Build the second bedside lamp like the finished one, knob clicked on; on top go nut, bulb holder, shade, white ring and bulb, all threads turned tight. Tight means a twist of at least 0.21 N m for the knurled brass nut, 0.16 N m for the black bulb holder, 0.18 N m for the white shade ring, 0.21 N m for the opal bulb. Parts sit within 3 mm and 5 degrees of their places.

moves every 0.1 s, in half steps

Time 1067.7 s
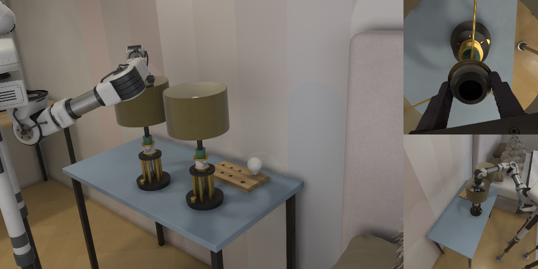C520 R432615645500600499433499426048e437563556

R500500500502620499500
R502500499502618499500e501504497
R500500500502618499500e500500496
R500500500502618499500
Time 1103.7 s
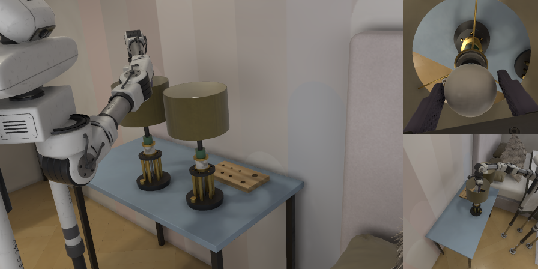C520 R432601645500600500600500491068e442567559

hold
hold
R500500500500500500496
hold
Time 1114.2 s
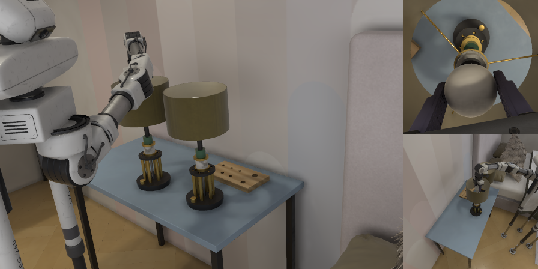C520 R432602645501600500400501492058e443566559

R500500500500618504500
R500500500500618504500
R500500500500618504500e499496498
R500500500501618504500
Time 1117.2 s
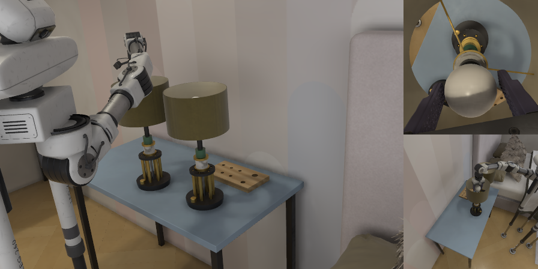C520 R432602645500600500493500600068e443564558

R500500500500384500500
R500500500500384500500
R500502500500382500500
R502500499502382499500e504502500
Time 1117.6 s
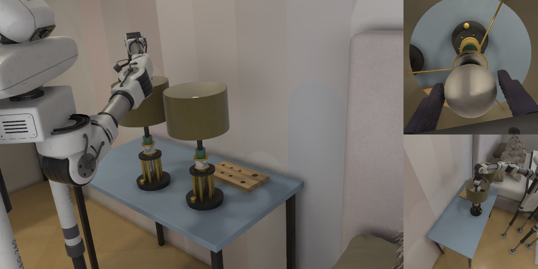C520 R432603645500600499423500563068e443565559

R500498500502384499500
R500498500501384497500
R498500501501384497500e499498503
R500502500500384500500
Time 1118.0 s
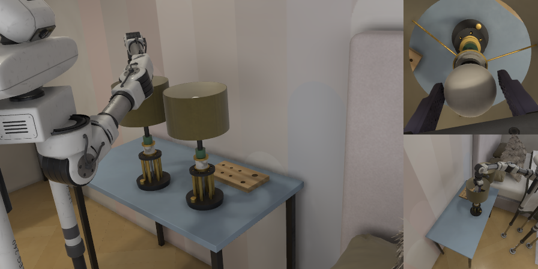C520 R432602646500600500401500488068e443566558

R502500499500384500500
R500500500500382500500
R500500500502390499500e503500501
R500500500502428499500
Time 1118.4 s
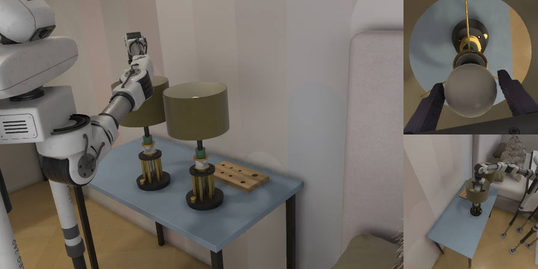C520 R432602645500600500438500422068e443566559

R500498500502470499500
hold
R498502501500500500496
hold
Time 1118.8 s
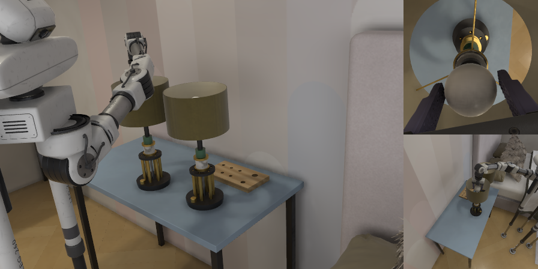C520 R432602645500600500443500418066e444566558

R500500500
R502500499500500500496
R500500500
R500500500500500500496
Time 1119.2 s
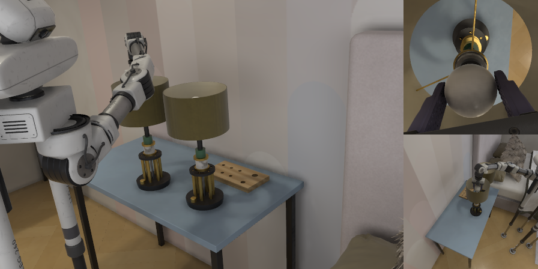C520 R432602645500600500443500418059e444566558

hold
R500500500500500500496
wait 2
R500500500500508500500
R500500500498540501500
R500500500498574501500
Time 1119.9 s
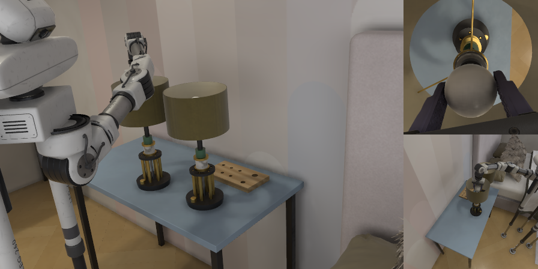C520 R432602645500600500435500424058e444566559

R500500500498596501500e496496500
R500500500498600501500
R500500500498600501500
R500500500499600503500
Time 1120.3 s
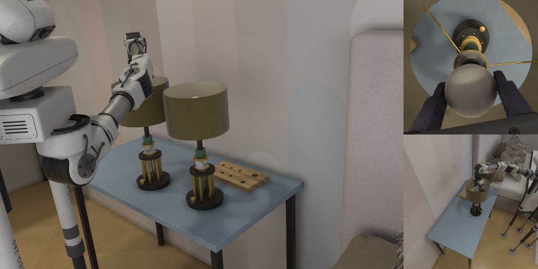C520 R432603645501600500402501482058e443566559

R500500500501602502500e500492500
R500500500501602502500
R500500500501600502500
R500500500499594503500
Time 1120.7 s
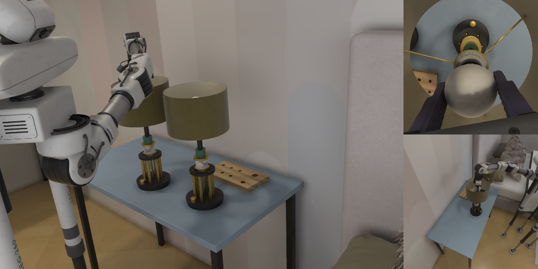C520 R432603645501600500413501549058e443565558

R501500502501564504500
hold
R500500500
hold
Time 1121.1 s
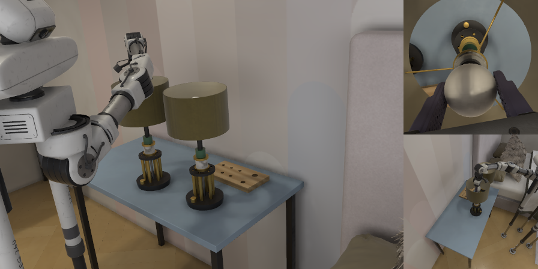C520 R432603645500600500429500571058e443565558

R500500500500502500506
R500500500500502500510
hold
hold
hold
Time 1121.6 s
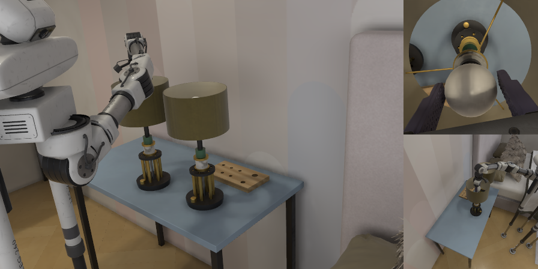C520 R432603645500600500430500571068e443565558

hold
hold
R500486500
R500458500
R501432497504500499500e473462497
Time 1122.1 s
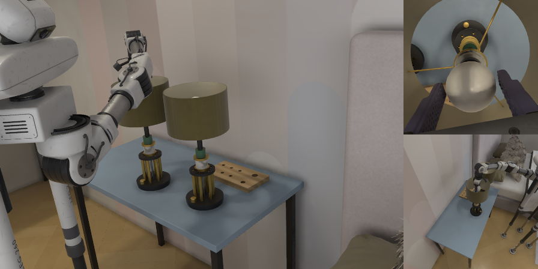C520 R432599646500600500430500571068e442564559

R503416497511500496500
R512414491517502494500
R518420485519502495500
R522434474519500495500
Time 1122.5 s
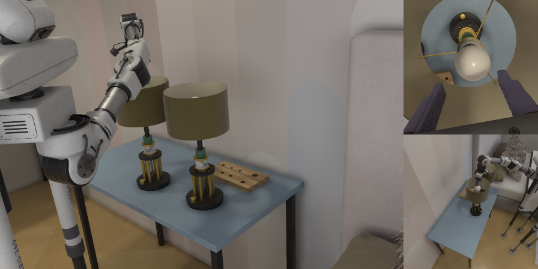C520 R434583644503599510430495572068e443555554

R526448467519500495500
R537466456518502496500e583482437
R548482446518502497500e600506430
R558492439520502497500e605518422
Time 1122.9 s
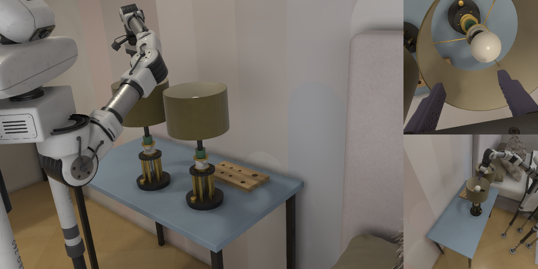C520 R441575636507597523431488571068e460551541

R567496439522502496500e600530419
R575496448521504499500e586538427
R587494459520504501500
R586496472516502503500
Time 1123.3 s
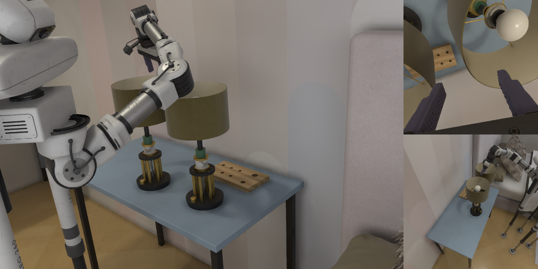C520 R456574625509592538432478570068e478558526

R569500480510500503500
R543500488503500503500
R519500495
hold
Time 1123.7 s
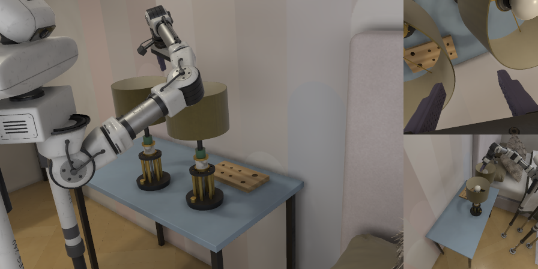C520 R466574622507591542433474569068e483561520

hold
hold
R492492479
R482484458e510486469
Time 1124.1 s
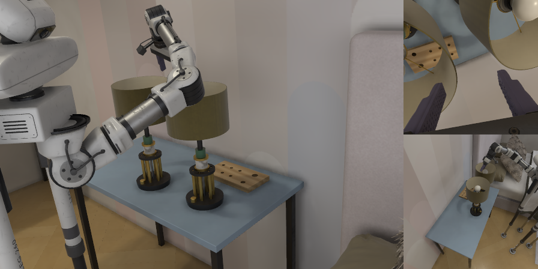C520 R466573620507591541433474569068e484561519

R473472435
R468466422
R467464418
R468466420
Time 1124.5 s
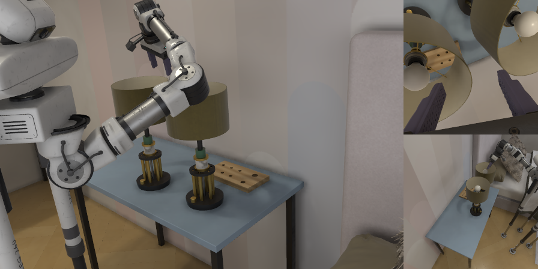C520 R459566605507591542433474569068e487557509

R473474435e506484459
R480482454
R489490476
hold
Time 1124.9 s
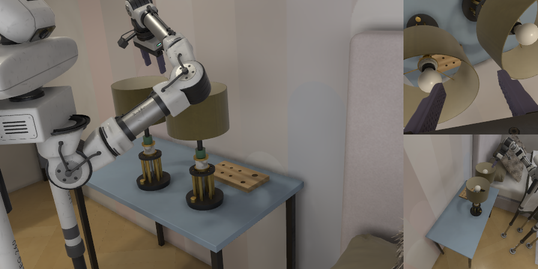C520 R456562596507591542433474569068e488555503

R500500500
hold
hold
hold
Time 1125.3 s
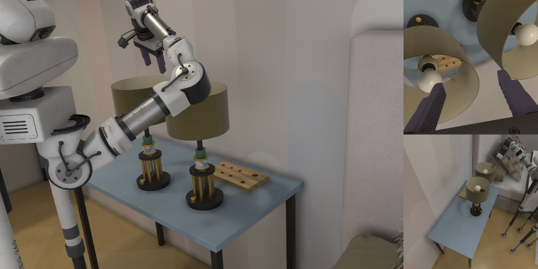C520 R456563596507591541433474569068e488555503

hold
hold
hold
hold
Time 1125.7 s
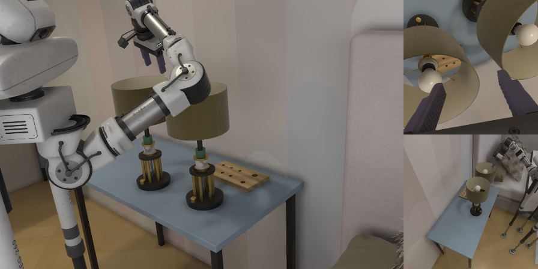C520 R456563596507591541433474569068e488555503

done
